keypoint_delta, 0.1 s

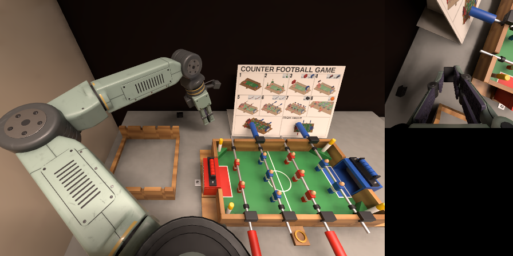R 57 433 478, 31 94 12, 37 0 -93, 20. Base. Head 0 46. Camera 548, 0 72 69, 100 0 0

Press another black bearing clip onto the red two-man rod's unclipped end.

R550488473517500467495500501 B500500500 E500500
